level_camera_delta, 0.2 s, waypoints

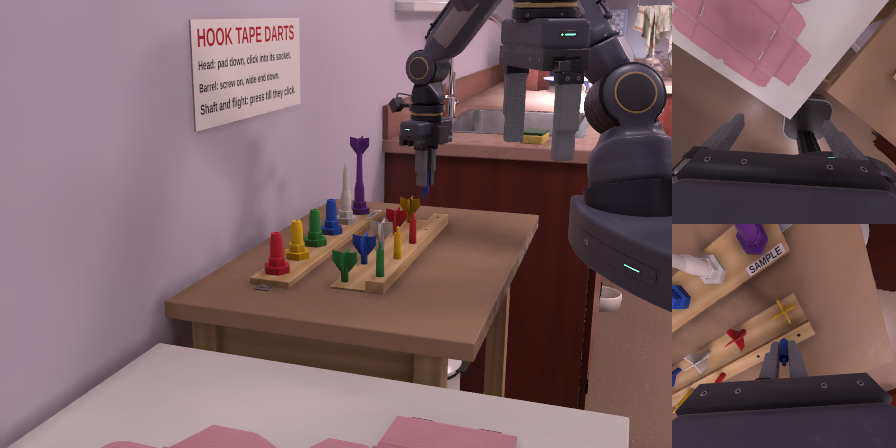R 178 325 1564, 0 100 0, 71 0 70, 11. L 208 127 815, 0 100 0, -18 0 98, 110. Camera 1266, 0 26 97, 100 0 0

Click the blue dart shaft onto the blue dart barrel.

R396449459500500500489 L500500500500500500500
